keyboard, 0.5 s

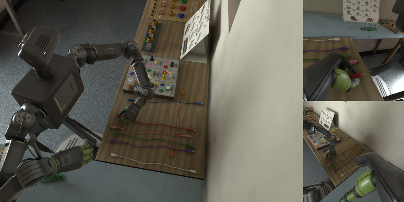R -277 869 382, -16 87 47, 94 -1 34, 96, tips 15 -12 123, 21 106 124, 4 106 125, -13 107 122, -28 104 102. L -159 1214 763, -69 71 14, 18 -1 98, 2, tips 16 -35 124, 16 -59 125, 7 -44 67, -10 -42 59, -22 -40 54. Base. Camera 1247, 2 81 59, 100 -2 0

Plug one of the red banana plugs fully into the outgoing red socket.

L> d12 r46 w15 k1 q7 l6 x2 thumb 0 -3 0 index 0 4 -1 middle 0 0 -2 ring -1 0 -1
